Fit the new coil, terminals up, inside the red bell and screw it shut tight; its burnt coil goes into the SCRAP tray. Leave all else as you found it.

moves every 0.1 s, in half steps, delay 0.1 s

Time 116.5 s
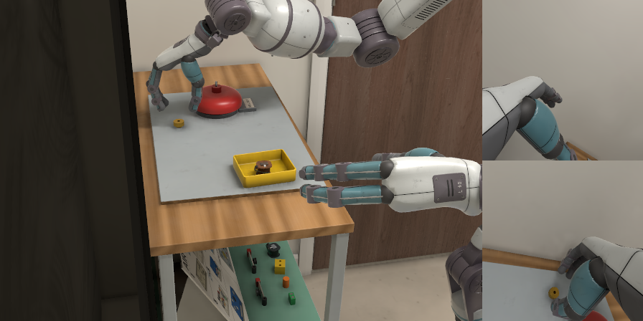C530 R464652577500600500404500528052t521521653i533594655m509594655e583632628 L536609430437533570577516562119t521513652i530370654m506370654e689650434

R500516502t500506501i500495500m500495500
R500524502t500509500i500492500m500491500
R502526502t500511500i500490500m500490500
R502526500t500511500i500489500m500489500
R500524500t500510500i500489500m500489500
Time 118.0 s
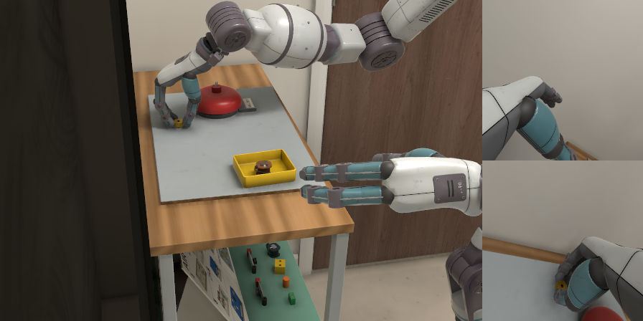C530 R464662577500600500404500527015t521539653i534575655m509575654e586634627 L536610430437533570577516562119t521513652i530370654m506370654e689650434

R500490500500496500500t501513496i499494498
R500478500500492500500t501514496i499493497m500493497
R498462502500484500500t501515496i499492498m500492497
R500452502500474500500
R500446500500468500500
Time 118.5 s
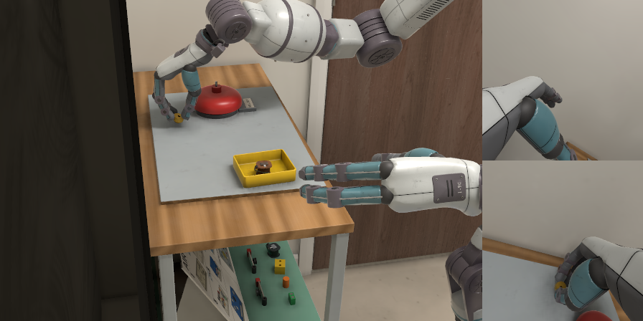C530 R464655577500600500401500515000t522551650i533568653m508568652e584631631 L536609430437533570577516562119t521513652i530370654m506370654e689650434

R500446500500464500500t499491503i501506501m501506502
R500446502498464500500e486464543
R502452504498468500500
R502472502498480500500m500502501
hold
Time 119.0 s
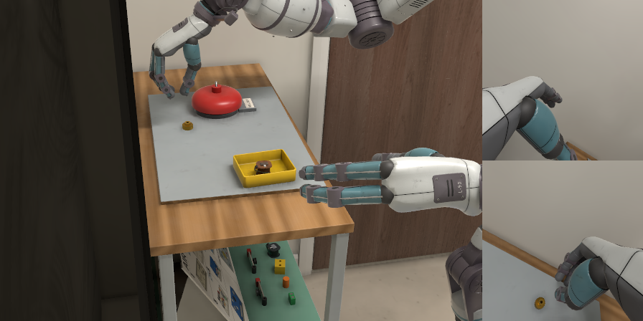C530 R464643577500600500401500488011t521543653i534574654m509574654e581624640 L536609430437533570577516562119t521513652i530370654m506370654e689650434

R500502500
hold
R500500500 L500500500
Rt500495501i499507502m499497498
Rt499479503i498524504m498485484
Rt500461502i494540502m498478462
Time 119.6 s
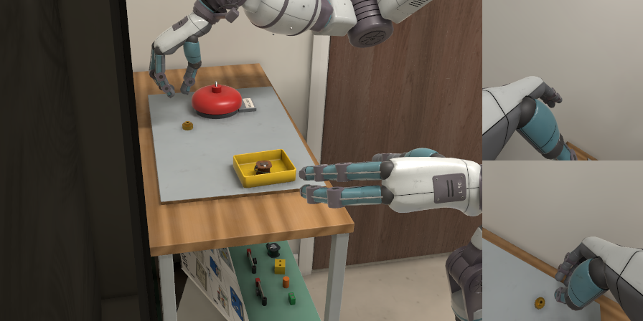C530 R464643577500600500401500487016t521539654i534579655m509572653e581624640 L536610430437533570577516562119t521513652i530370654m506370654e689650434

Rt501455499i491542498m500484451
Rt501464496i492531495m501495460
Ri493515496
Rm501500493
Ri498502499m500501496
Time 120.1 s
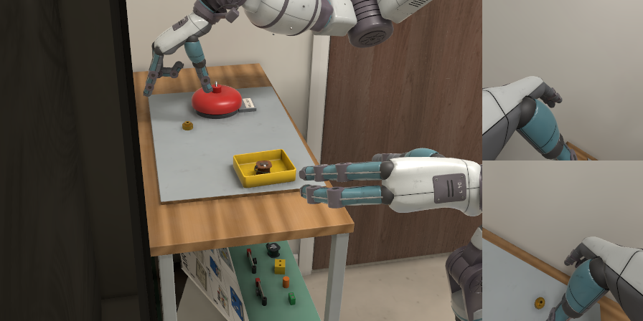C530 R464643577500600500401500487081t521489653i524628654m508553597e581624640 L536610430437533570577516562119t521513652i530370654m506370654e689650434

Rm500501497
hold
hold
hold
R500504496506504500500t500507501i500491502
R502510494512508499500t500511501i500488502
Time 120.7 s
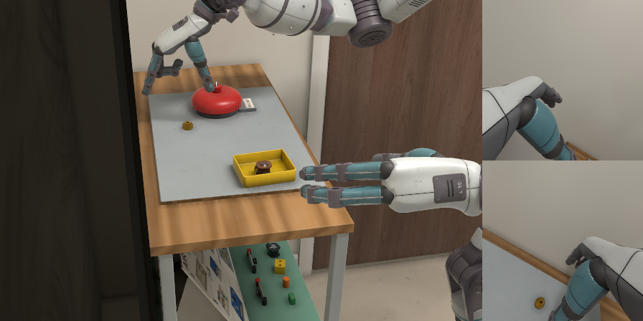C530 R464643577500600500401500487085t521486652i522630653m508554593e581624640 L536610430437533570577516562119t521513652i530370654m506370654e689650434

R503514490516512499500t500512501i500486501
R503514488518514499500t500511500i500489500
R503516486520516500500t500511500i500490500
R503514488520516500500t500511500i500490500
R503516488520516498500t500511500i500489500
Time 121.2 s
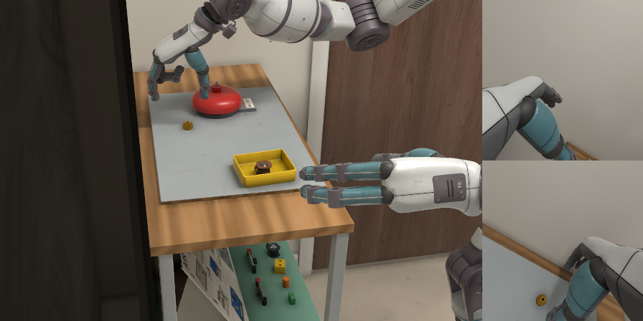C530 R465646575501599514400502498058t522504653i522610655m508554593e578625635 L536610430437533570577516562119t521513652i530370654m506370654e689650434

R503514486520516498500t500511500i500495500
R503516486520516500500t500504500i500495500
R503518488520516500500t500503500
R503516488520516500500i500497500
R503516488522514498500t501512499i501488499m500500497
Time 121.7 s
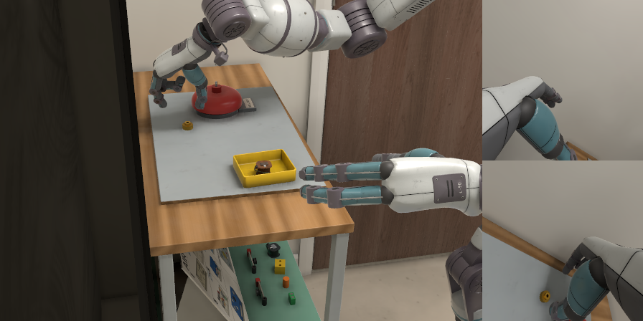C530 R466650573506595531401501514041t522515653i522599655m508554593e573626625 L536610430437533570577516562119t521513652i530370654m506370654e689650434

R503516488522514498500t500501500i500499500m500501500
R503518488520516500500i499502500m500500501
R503516488520516500500t499496500
R503516488520514500500
R503514490516512499500i500501500
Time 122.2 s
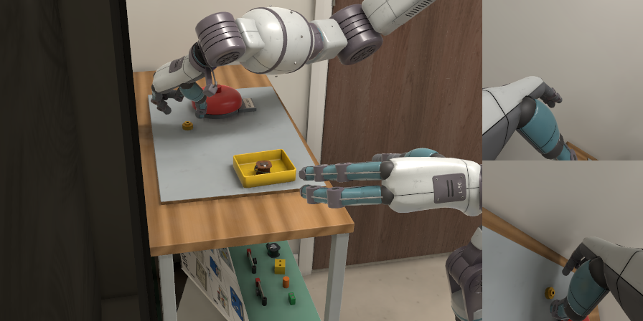C530 R467655571513586549405498530037t521518653i521597655m508554593e567626613 L536610430437533570577516562119t521513652i530370654m506370654e689650434

R502510494510510499500
R500504498
R500502498502500500500
R500500500
hold
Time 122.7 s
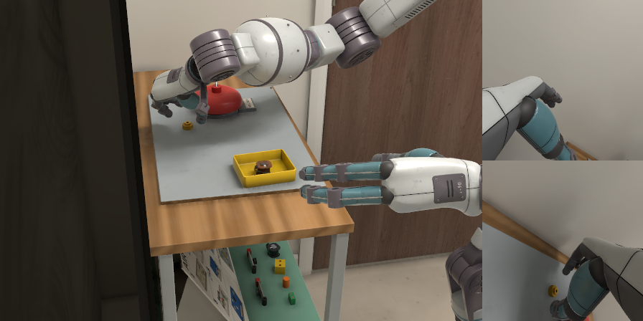C530 R468656570516583553406496535038t521518653i521598655m508554593e566625609 L536610430437533570577516562119t521513652i530370654m506370654e689650434

hold
hold
R502508506t500503500i500497500
R503514514t500507500i500493500
R505518516t500510500i501490500
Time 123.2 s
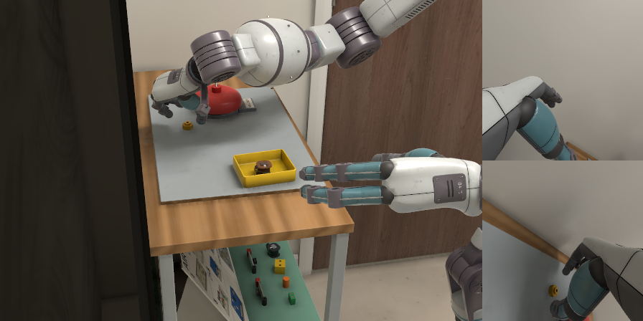C530 R468657571516583554406496535036t521519653i522597655m508554593e566626610 L536610430437533570577516562119t521513652i530370654m506370654e689650434

R505518514t500501500i500497500
R503520510t501509499i501491499m500500498
R502516506t500499500i500499500m500500499
R500512502t500502500i500496500
R500510502t500502501m500500501
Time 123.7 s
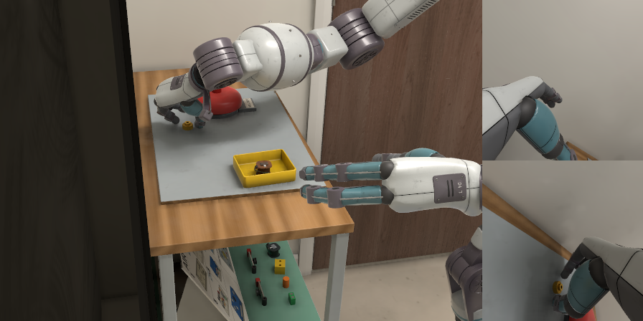C530 R469662574516583554406496534023t521527653i522588655m508554592e569627612 L536610430437533570577516562119t521513652i530370654m506370654e689650434

hold
R500504500t500504499i500495499
Rt502518496i503481496m500500497
Rt503528492i504472492m500499496
Rt503520495i503482495m500500496
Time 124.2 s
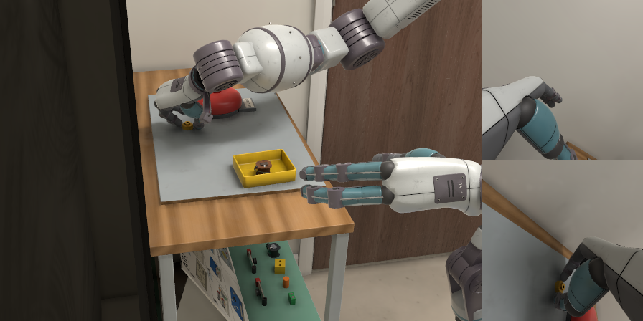C530 R469663574516583554406496534006t521538651i524574653m508554590e569627612 L536610430437533570577516562119t521513652i530370654m506370654e689650434

Rt500492502i498513502m500500503
Rt500485504i497520504m500500503
Rt501482504i497521504m500500503
Rt500495501i499503501m500501501
Rt501501500i501494500m500501501
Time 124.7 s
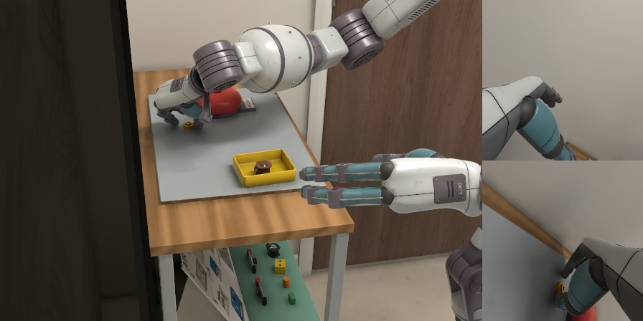C530 R469663574516583554406496534020t520531653i522590655m509554592e569627612 L536610430437533570577516562119t521513652i530370654m506370654e689650434

Ri501492499
Ri501492500
Rt501501500i500494500
Rt501500500i500494500
Ri501492500
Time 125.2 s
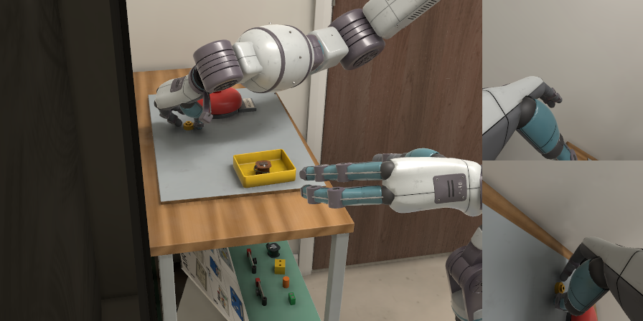C530 R469663574516583554406496534015t520532653i523580656m509554593e569627612 L536610430437533570577516562119t521513652i530370654m506370654e689650434

Ri501492499
Ri501491499
Ri501491499
Ri501492499
Ri501492499
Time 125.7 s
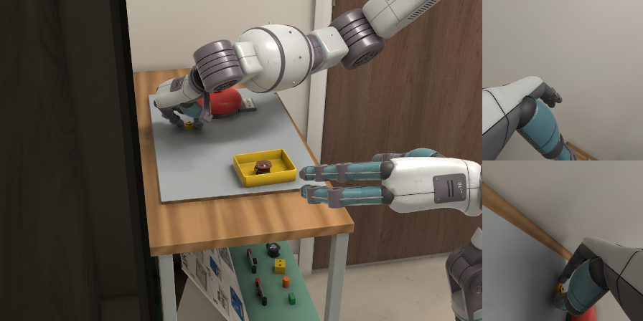C530 R468663574516583554406495534012t521532653i524574656m509554593e569627612 L536610430437533570577516562119t521513652i530370654m506370654e689650434

Rt501505499i501493498m500500499
Rt501507499i501492497m500499496
Rt501508499i502491497
Rt500506499m500500496
Rm500500496
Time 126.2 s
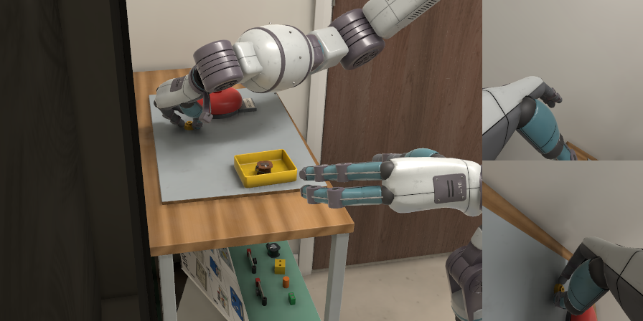C530 R469663574516583554406495534008t521534653i524572656m509554589e569627612 L536610430437533570577516562119t521513652i530370654m506370654e689650434

Ri501492498m500500496
Rt501505499m500500496
R502502500
hold
hold
hold
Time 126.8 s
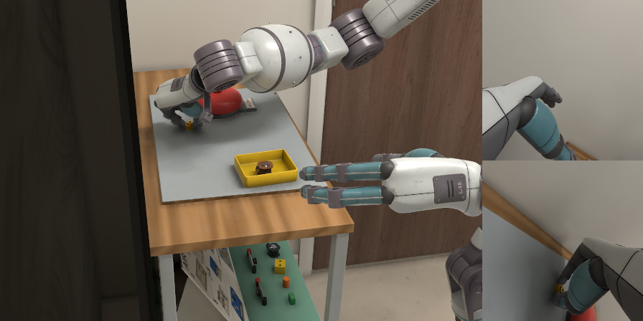C530 R469663574516583554406496534008t521534653i524572656m509554584e569627612 L536610430437533570577516562119t521513652i530370654m506370654e689650434

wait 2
R502502502494500502500
R502500504486500503500
R503498508477500506500e520506530
R503496510471502510500e527510538
R503496512467502511500
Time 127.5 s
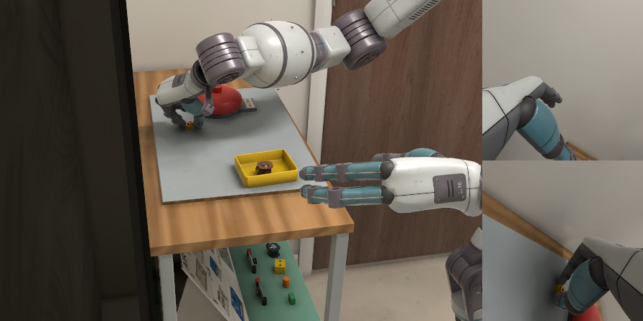C530 R469662574514588546406496535008t521534653i524571656m509554584e571628616 L536610430437533570577516562119t521513652i530370654m506370654e689650434

R505496514465500513500i501494498m500501500
R505494516465500515500
R505496514463500513500t501506499
R507498513463500513500
R509498511463502513500
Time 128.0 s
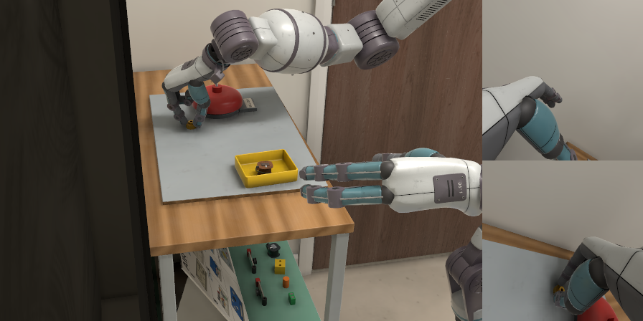C530 R470661576501599512407497536004t522537653i525567654m509555584e585634628 L536609430437533570577516562119t521513652i530370654m506370654e689650434

R513498507465508513500i501497500
R518500499465512513500
R523500494467514515500i500497499m500500499
R525500490467516515500t500502500i500497499e564530503
R527502486467516515500
